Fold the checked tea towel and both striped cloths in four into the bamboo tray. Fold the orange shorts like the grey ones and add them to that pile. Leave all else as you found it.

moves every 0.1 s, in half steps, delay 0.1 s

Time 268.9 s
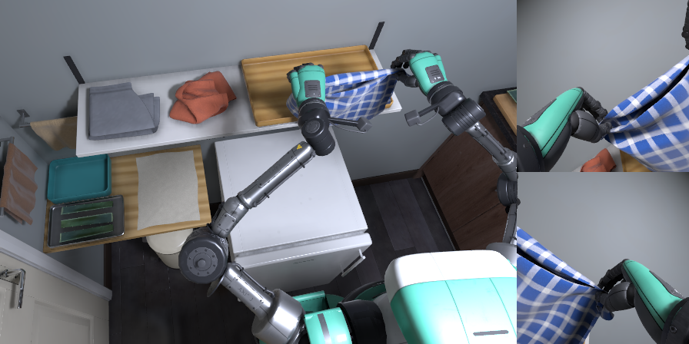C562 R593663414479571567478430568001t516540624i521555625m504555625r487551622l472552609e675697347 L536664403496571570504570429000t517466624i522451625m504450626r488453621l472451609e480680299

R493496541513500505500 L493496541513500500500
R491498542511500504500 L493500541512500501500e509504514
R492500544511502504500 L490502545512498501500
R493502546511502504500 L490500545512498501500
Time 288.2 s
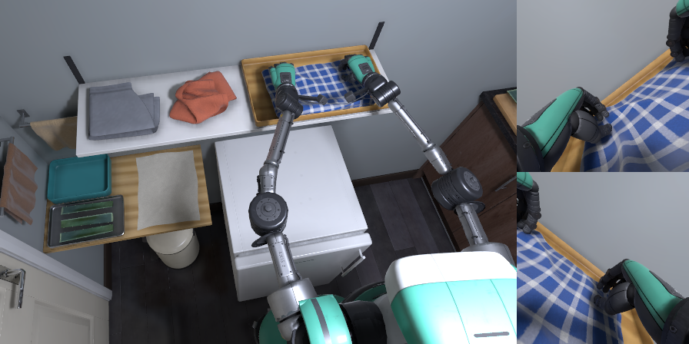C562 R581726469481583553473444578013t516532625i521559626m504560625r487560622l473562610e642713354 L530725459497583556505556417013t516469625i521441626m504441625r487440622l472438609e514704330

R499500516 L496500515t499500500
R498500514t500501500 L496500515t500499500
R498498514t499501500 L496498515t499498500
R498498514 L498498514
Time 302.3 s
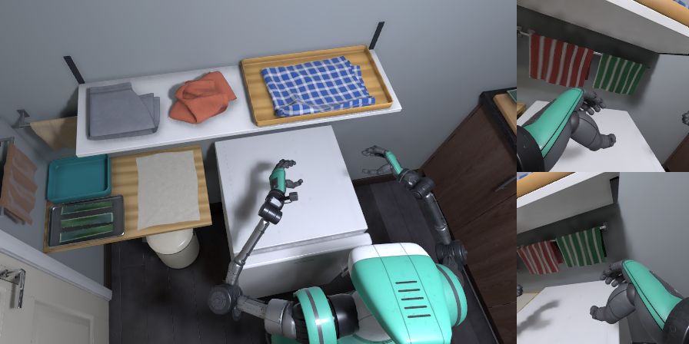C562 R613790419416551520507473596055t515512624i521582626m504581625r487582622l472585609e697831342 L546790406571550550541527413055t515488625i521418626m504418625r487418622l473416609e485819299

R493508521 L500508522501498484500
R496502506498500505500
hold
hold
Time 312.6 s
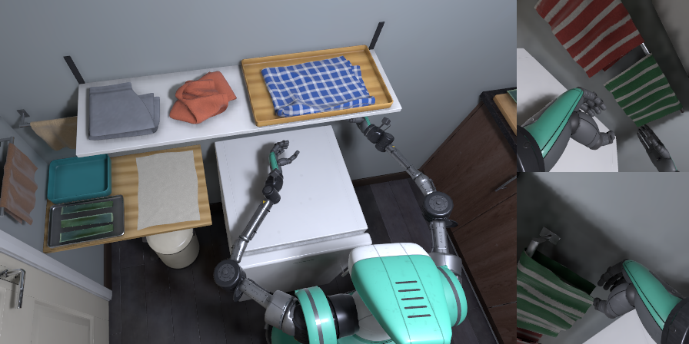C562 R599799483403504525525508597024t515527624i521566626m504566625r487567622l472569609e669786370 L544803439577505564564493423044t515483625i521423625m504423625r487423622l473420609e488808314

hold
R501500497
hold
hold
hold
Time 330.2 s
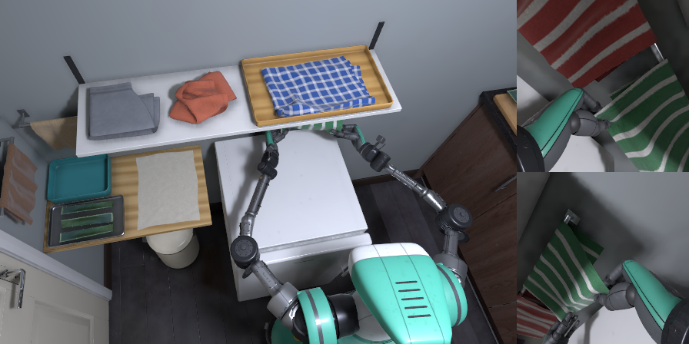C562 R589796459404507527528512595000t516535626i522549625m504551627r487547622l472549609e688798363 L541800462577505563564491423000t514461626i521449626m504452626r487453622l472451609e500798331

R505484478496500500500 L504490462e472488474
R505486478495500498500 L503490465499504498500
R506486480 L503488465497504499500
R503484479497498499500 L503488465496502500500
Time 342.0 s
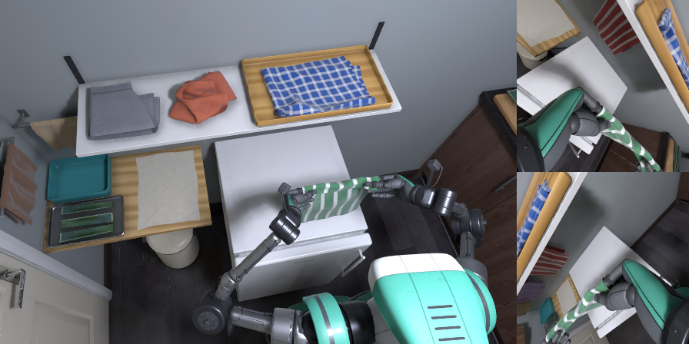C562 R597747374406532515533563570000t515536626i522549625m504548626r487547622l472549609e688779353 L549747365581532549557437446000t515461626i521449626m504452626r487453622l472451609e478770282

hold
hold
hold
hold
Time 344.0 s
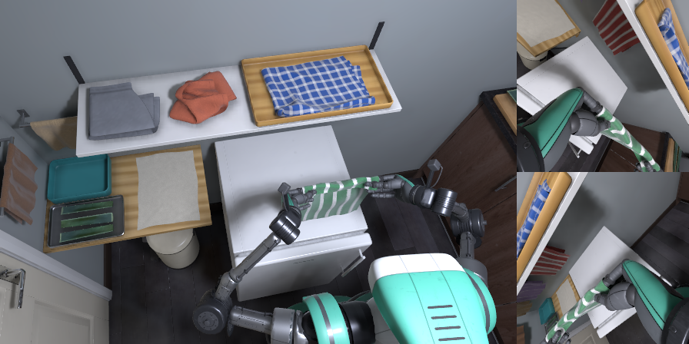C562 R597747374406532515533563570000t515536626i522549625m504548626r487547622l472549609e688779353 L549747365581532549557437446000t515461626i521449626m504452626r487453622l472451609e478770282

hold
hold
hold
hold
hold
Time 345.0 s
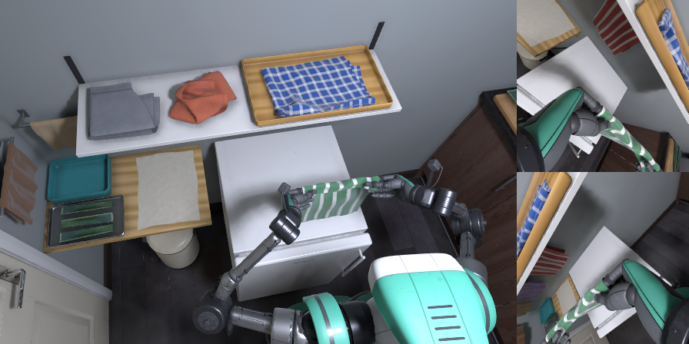C562 R597747374406532515533563570000t515536626i522549625m504548626r487547622l472549609e688779353 L549747365581532549557437446000t515461626i521449626m504452626r487453622l472451609e478770282

R501518497 L500516496
R501522497 L500522496
R500526496 L500526496e495492467
R501530497 L501530497497502499500e495490467
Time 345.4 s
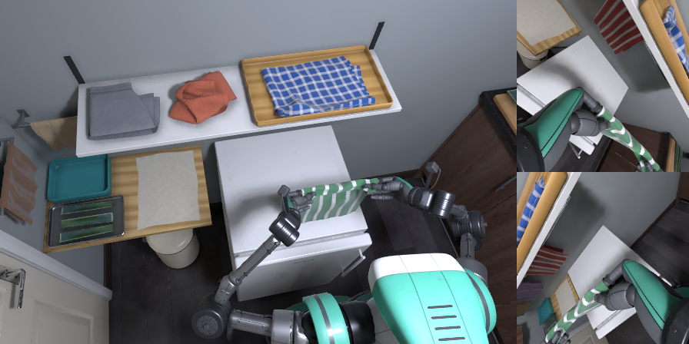C562 R597750374406532515533563570000t515536626i522549625m504548626r487547622l472549609e689781352 L549750365581532549557437446000t515461626i521449626m504452626r487453622l472451609e478770278

R501530497 L499530498e496490469
R500530500 L500530500
R499528503 L499528503
R498526510 L497526508
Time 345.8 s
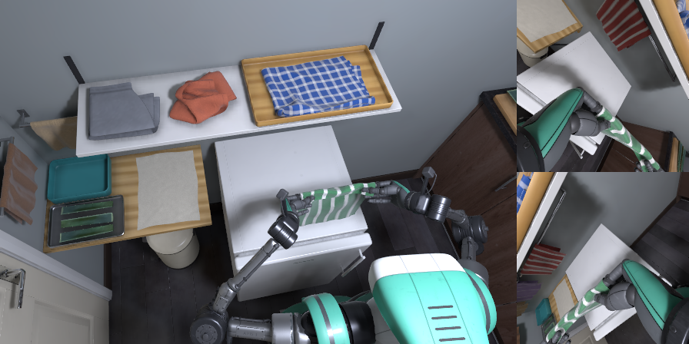C562 R597757373406532515533563570000t515536626i522549625m504548626r487547622l472549609e692786349 L549757364582532548556437447000t515461626i521449626m504452626r487453622l472451609e477768272

R497524517 L497524517
R496522524499500498500 L496522524
R495520527 L494522529
R493522528 L494522529
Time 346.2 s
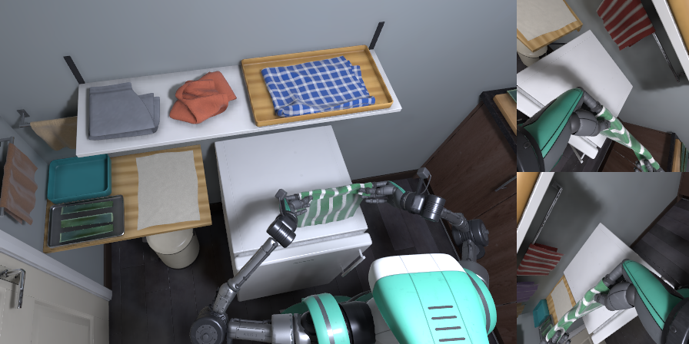C562 R596762377407532515533563570000t515536626i522549625m504548626r487547622l472549609e693789347 L549762368582532548556437446000t515461626i521449626m504452626r487453622l472451609e477769271

R495522527 L495522527
R497520526 L496520524
R496520524 L495520522
R496520524 L495520522
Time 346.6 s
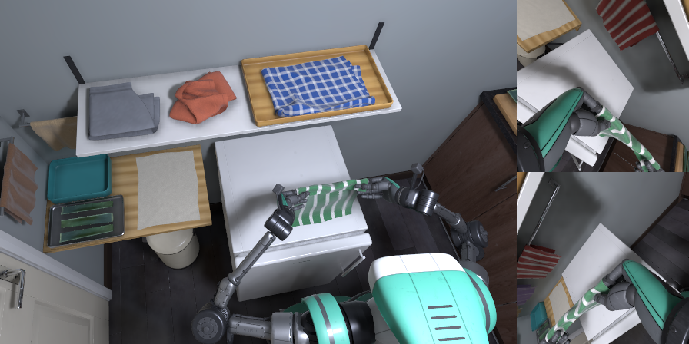C562 R595766382407533515533563570000t515536626i522549625m504548626r487547622l472549609e694791346 L548766374582532547556437446000t515461626i521449626m504452626r487453622l472451609e478773275

R494520525498500501500 L494520525
R494520525 L496520524498500501500
R496520524 L494520525
R496518524 L496518524
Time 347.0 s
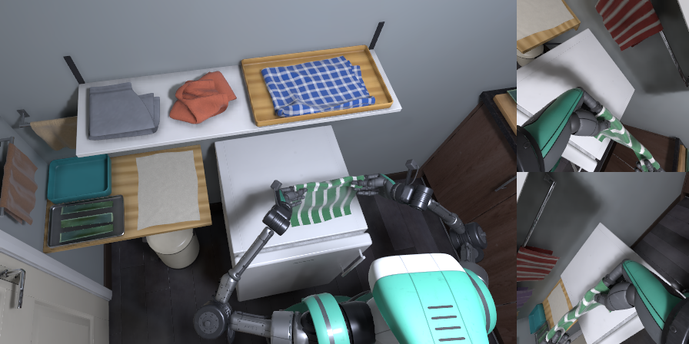C562 R594771388407533514533564570000t515536626i522549625m504548626r487547622l472549609e693793345 L547771379582533547556436447000t515461626i521449626m504452626r487453622l472451609e479776278

R495518522499500498500 L496520524499498498500
R496520524 L496520524
R496522524498500501500 L494522525
R496522524498500501500 L496522524498500501500
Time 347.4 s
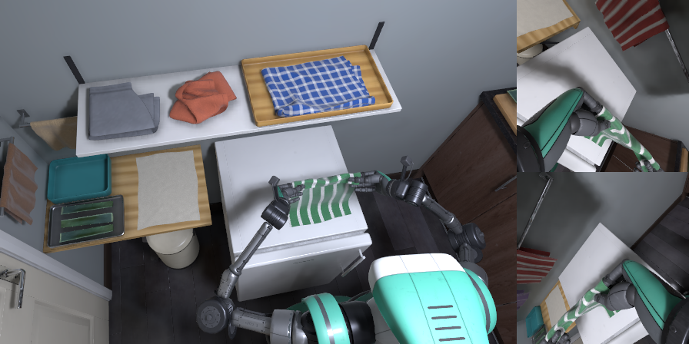C562 R593775393407533514533564569000t515536626i522549625m504548626r487547622l472549609e693794345 L546775384582532547556436448000t515461626i521449626m504452626r487453622l472451609e480779282

R495522522 L495522522
R495520522 L495520522498500501500
R495522522497500499500 L495522522497500499500
R496522524 L495522522
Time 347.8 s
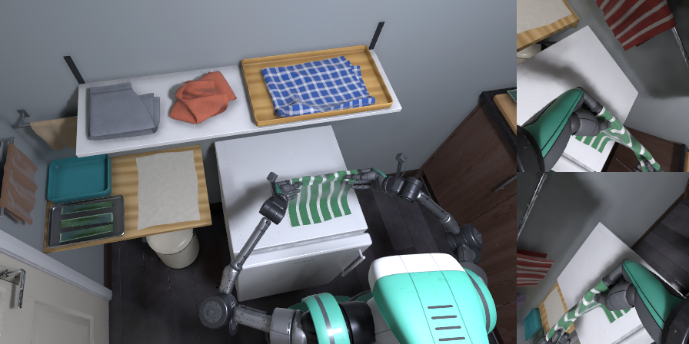C562 R592780398407533514533564569000t515536626i522549625m504548626r487547622l472549609e692796344 L545780389582533547556435448000t515461626i521449626m504452626r487453622l472451609e482782285

R498522523 L497522521
R497522521 L496522524498500501500
R495522522498500501500 L496522524
R495522522497500499500 L495522522
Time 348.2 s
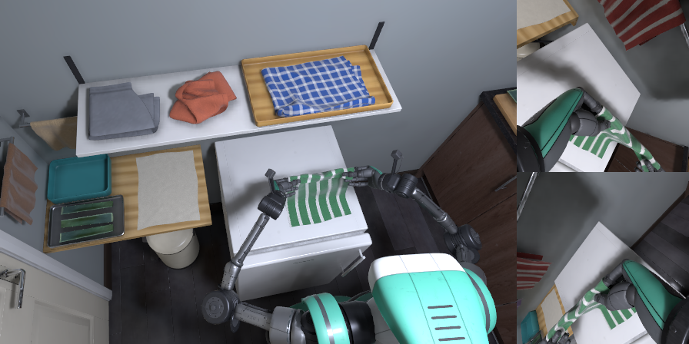C562 R591786403407534513533565568000t515536626i522549625m504548626r487547622l472549609e690798344 L544785394582534546556434449000t515461626i521449626m504452626r487453622l472451609e484786289

R495522522497502499500e495498504 L497522521497498499500
R495520522497502499500 L495522522
R498520523496500500500 L495522522497500499500
R495522522 L495522522496500500500
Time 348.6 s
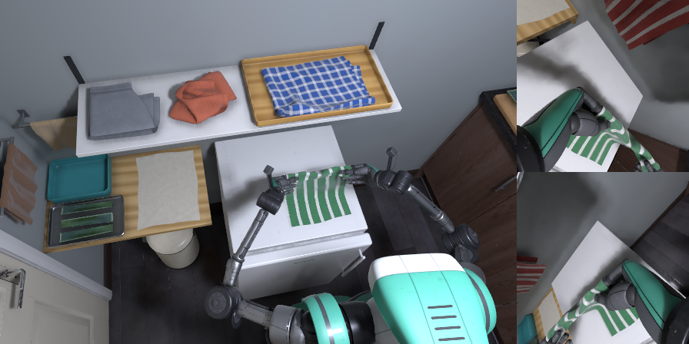C562 R590790408407534513534566567000t515536626i522549625m504548626r487547622l472549609e689798345 L543790399582534546556433450000t515461626i521449626m504452626r487453622l472451609e485787291

R495524522497500499500 L497522521496500500500
R495522522496500497500 L497522521496500500500
R495520522496500500500 L495522522496500500500
R495520522496500500500 L495520522
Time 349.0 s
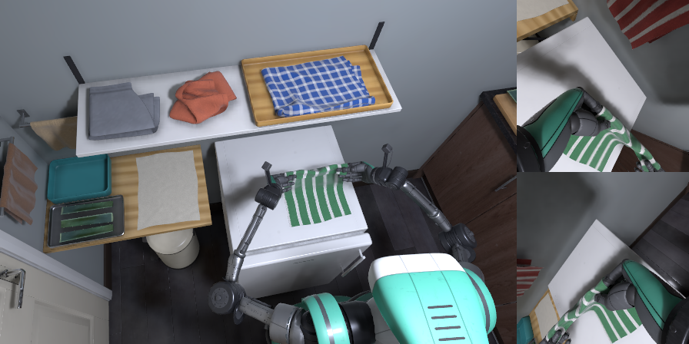C562 R589795413407536511534568565000t515536626i522549625m504548626r487547622l472549609e686799346 L542795404582535545555431452000t515461626i521449626m504452626r487453622l472451609e488790295

R499520521 L496518520497498499500
R499516516497502499500 L497516517497498499500
R498512510 L497512512497500499500
R497506508 L499508507
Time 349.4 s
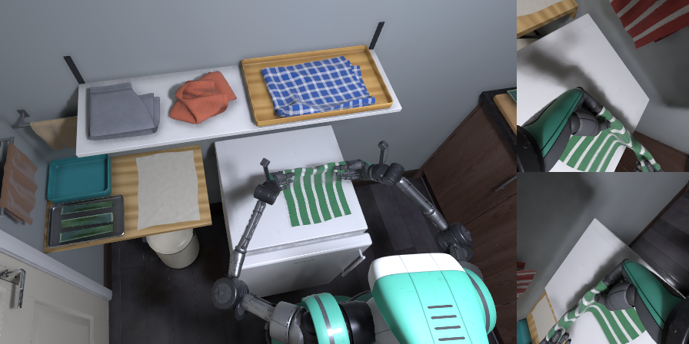C562 R589799417407536511534570563000t515536626i522549625m504548626r487547622l472549609e685799346 L541799408582536544555430454000t515461626i521449626m504452626r487453622l472451609e490791298

L499504503
R501500502
hold
hold
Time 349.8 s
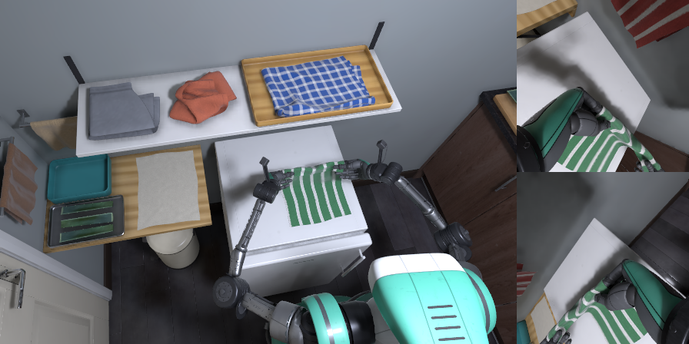C562 R588800418407536511535570563000t515536626i522549625m504548626r487547622l472549609e684799346 L541800409583536544555430454000t515461626i521449626m504452626r487453622l472451609e490791298

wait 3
R502502495497500499500 L503500496497500499500
R505504491496500500500 L505502491496500500500
R507506488493500499500 L509506487495500498500
R510508484493500499500 L509510482493500499500
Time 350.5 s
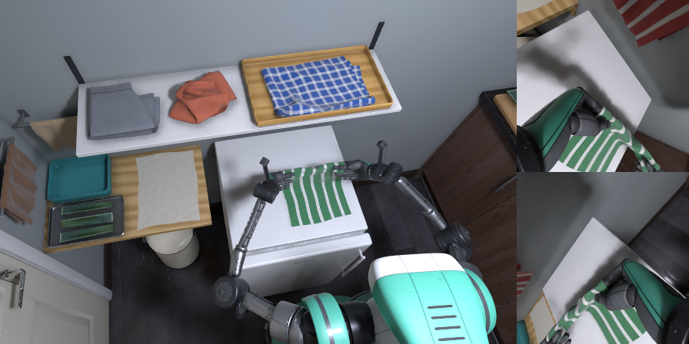C562 R589800417407536511535571562000t515536626i522549625m504548626r487547622l472549609e684799346 L541800408583536543555429455000t515461626i521449626m504452626r487453622l472451609e490791298

R512512479490500498500 L512512479490500498500
R514516473488500499500 L513514476490500498500
R514516473488500499500 L514516473490500498500
R512516474488498499500 L513516472488500499500e493494490
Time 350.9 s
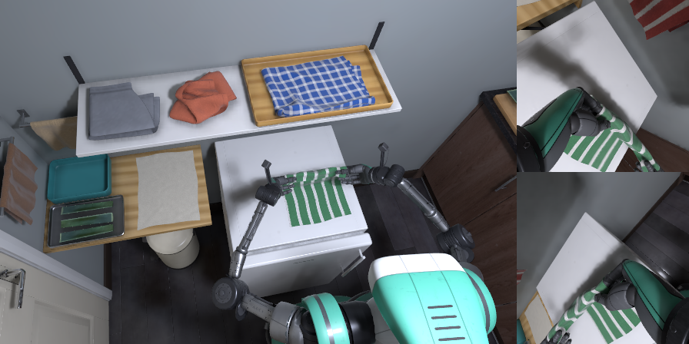C562 R591804412408538508536575556000t515536626i522549625m504548626r487547622l472549609e687800344 L544804403583538541554425461000t515461626i521449626m504452626r487453622l472451609e489792296

R510518475489498496500 L511516472488500497500
R509520473489500496500 L510518475488500497500
R509520473488500499500 L510520475488500499500
R509520473488500499500 L509520473490502498500
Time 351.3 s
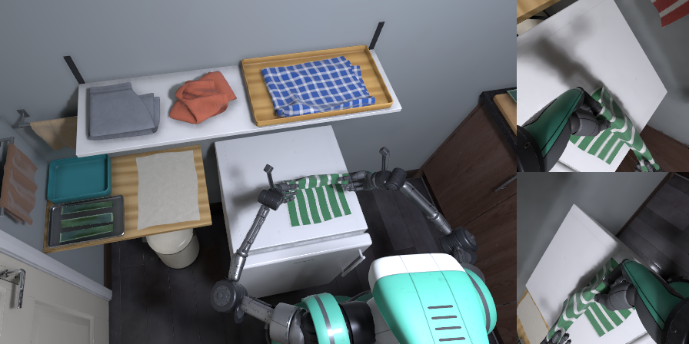C562 R593807407408540505537578551000t515536626i522549625m504548626r487547622l472549609e689801342 L546807398583540538553422467000t515461626i521449626m504452626r487453622l472451609e488791295

R509520473489500496500 L508520474490502498500
R508520474489500496500 L506520475488500499500
R508522476488500499500 L508520474488500499500
R508522476488500499500 L510522475488500497500
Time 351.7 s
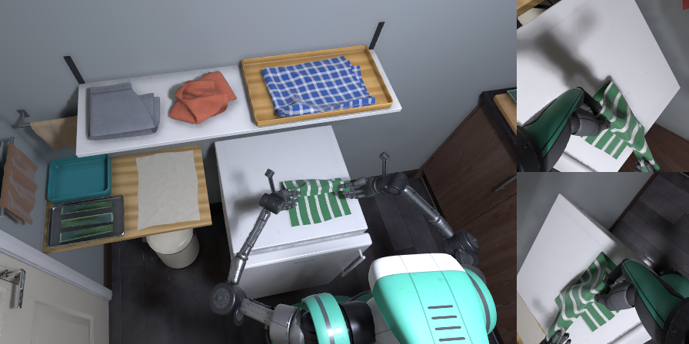C562 R595812401409542501538582543000t515536626i522549625m504548626r487547622l472549609e692803339 L548812392584542535552419474000t515461626i521449626m504452626r487453622l472451609e488791292

R508522476488498497500 L508522476488500497500
R507520477489498496500e511498495 L508522476488500499500
R507522477490500498500 L508522476490500498500
R508524476488500499500 L507522477489500496500
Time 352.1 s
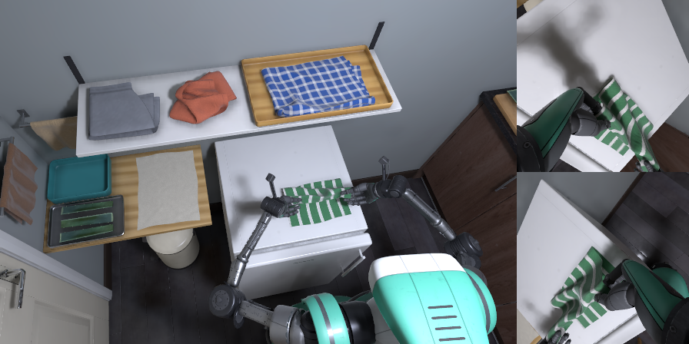C562 R597816396410543498539584537000t515536626i522549625m504548626r487547622l472549609e693803338 L550816387584543532550416480000t515461626i521449626m504452626r487453622l472451609e487792291

R508524476488500497500 L505522478488500497500
R507522477488500497500 L507524477488502499500
R507524477488500497500 L507524477488502499500
R505524478490500498500 L507524477490500498500
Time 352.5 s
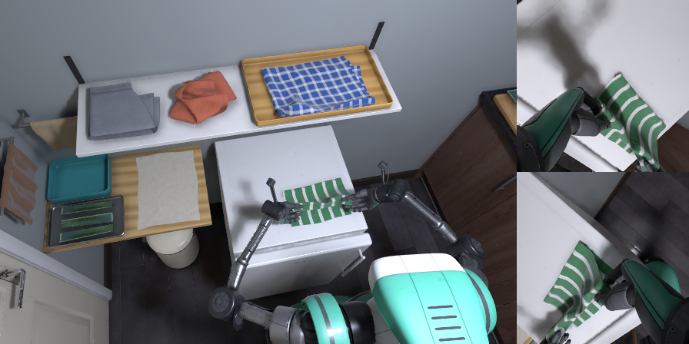C562 R598821391410544494540586530000t515536626i522549625m504548626r487547622l472549609e695804336 L551821382585544528549414487000t515461626i521449626m504452626r487453622l472451609e487793289

R504520480493500499500 L506520480492500497500
R505516482493500499500 L505516482493500499500
R505512487 L503512488496500500500
R502508490497500499500 L503508492497500499500
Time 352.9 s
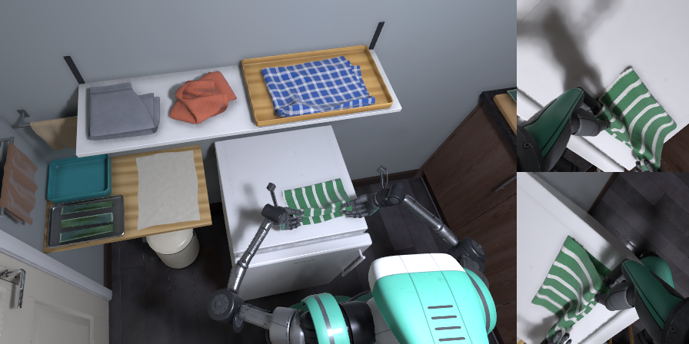C562 R600826387411544492541588524000t515536626i522549625m504548626r487547622l472549609e696805334 L552826378586545525548412492000t515461626i521449626m504452626r487453622l472451609e487793288

R500504496 L500504496
hold
hold
L500500500
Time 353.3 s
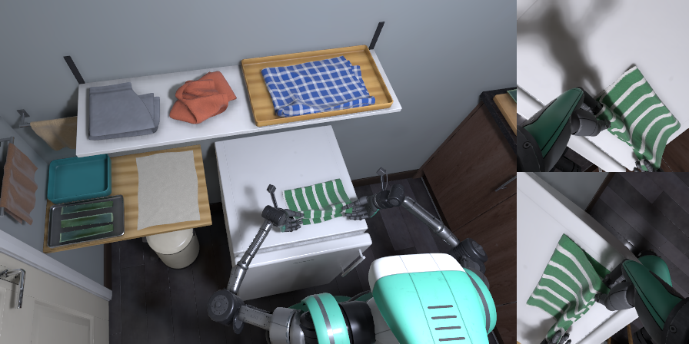C562 R600827386411545491542588523000t515536626i522549625m504548626r487547622l472549609e697805333 L552827377586544524547412493000t515461626i521449626m504452626r487453622l472451609e487793287

Ri498493497
Rt501509497i499499499m500502499r500504500l499504501 Lt501492497i499504498m500498499r500495500l499495501
Rt500499498i499510501m499511500r499515501l499510501 Lt500503499i500493500m500488500r499485501l499488501
Rt501492499i500516502m500513500r500516500l500517500 Lt500511499i500488500m500486500r500483500l499483501
Rt501489500i499517500m500514500r501511499 Lt501514499i500483500m500486499r501489500l501485500
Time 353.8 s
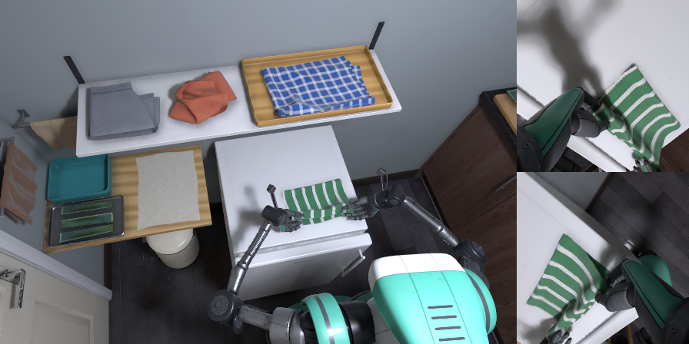C562 R600827386411545491542588523002t514537624i521553626m504555625r487556622l471556610e697805333 L552827377586545524547412493000t515461625i521445626m504445626r487444622l471444610e487794287

Rt500491500i500511499m500509500r501508499l501508499 Lt500511500i500490500m500491500r501492499l501492499
Rl501505500 Lt500505500m500495500l502496499
Lt500501500i500501499
hold
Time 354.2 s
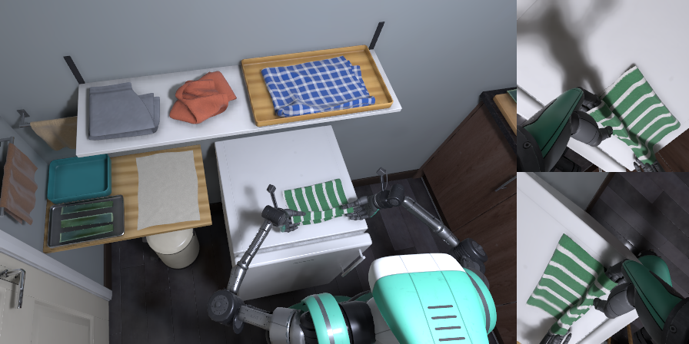C562 R600827386411545491542588523025t515527624i521567625m504566625r488567621l472569610e697805333 L552827377586545524547412493025t515473624i521433626m504434625r488433621l473432609e487794287

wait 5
R502500499 L499500498
R504500500 L496500497
R507500501 L494498496
R509498500 L492498497
R512498501 L489498496
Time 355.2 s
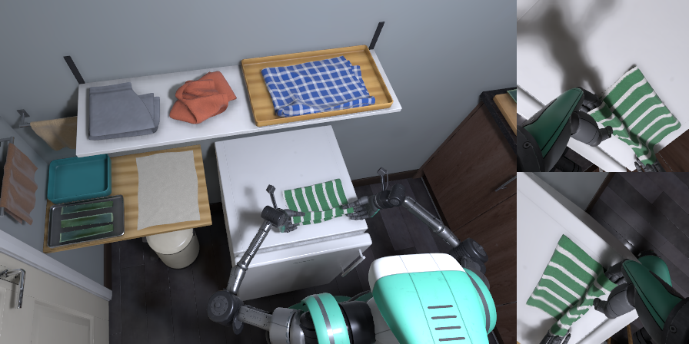C562 R601827386411545491542588523025t515527624i521567625m504566625r488567622l473569610e697805333 L552827376586545524547412493024t515473624i521434625m504434625r488433621l473431609e486793286

R516500501 L487498495
R519500502 L484498494
R519498502 L481498493
R520496504 L479498493
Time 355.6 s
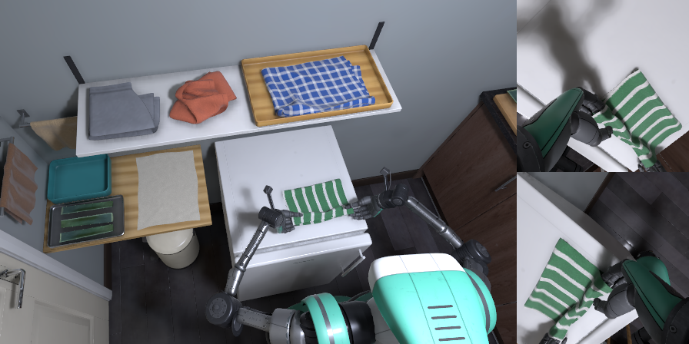C562 R604827386411545491542588523025t515527624i521567625m504566625r488567622l473569610e699804332 L549827375586545524547412493024t515473624i521434625m504434625r488433621l473431609e485792284

R521498503 L480500494
R521498503 L478498495
R522498505 L477498493
R528496507 L474496492
